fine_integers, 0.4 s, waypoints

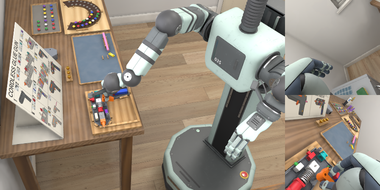R 521 -244 66, 1 1 -100, -40 -92 -1, 2, tips 16 29 105, 15 49 106, 6 38 53, -8 36 47. L 419 310 305, 0 0 -100, -100 0 0, 81, tips 13 10 103, 18 -89 104, 3 -89 105, -11 -90 102. Base. Camera 1007 569 1096, -44 -53 -73, -80 60 4
52111,-24440,6591,-30646,6351,-132,214,1553,2870,10457,1516,4916,10561,572,3771,5299,-835,3631,4694,41860,30961,30529,22173,-22225,-5,8060,1261,1029,10332,1774,-8900,10427,337,-8949,10526,-1056,-9013,10209,0,0,0

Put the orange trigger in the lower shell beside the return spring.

52070,-24404,6338,-31101,6329,747,35,1684,4564,9857,1644,3214,9844,571,3780,5301,-834,3640,4697,41862,30972,30516,22178,-22227,-22,8060,1259,1028,10332,1776,-8900,10427,337,-8949,10526,-1057,-9013,10209,4,8,2
